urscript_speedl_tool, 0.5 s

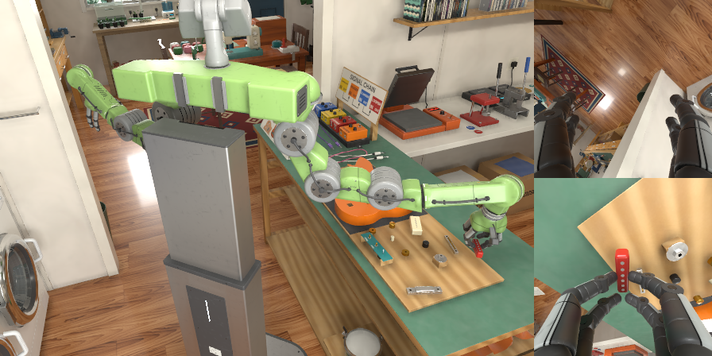R 615 861 978, 6 95 32, -98 0 18, 13, tips 19 -14 146, 18 14 146, -18 10 147, -18 -10 147. L -731 659 1648, -1 84 54, -54 45 -71, 126, tips 18 74 147, 18 -74 147, -18 -74 147, -18 74 147. Base. Camera 966, -3 52 85, 100 5 0

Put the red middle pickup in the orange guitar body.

speedl(in_tool([-0.172, 0.148, 0.018, 0.13, 0.05, 0.42]), a=5) # right
rq_move(255) # right
set_thumb([0.000, 0.000, 0.000]) # right
set_index([0.000, 0.000, 0.000]) # right
set_middle([0.000, 0.000, 0.000]) # right
set_ring([0.000, 0.000, 0.000]) # right
speedl(in_tool([-0.001, 0.001, 0.002, 0.00, 0.00, 0.00]), a=5) # left
rq_move(0) # left
set_thumb([0.000, 0.000, 0.000]) # left
set_index([0.000, 0.000, 0.000]) # left
set_middle([0.000, 0.000, 0.000]) # left
set_ring([0.000, 0.000, 0.000]) # left
set_base([0.000, 0.000, 0.000])
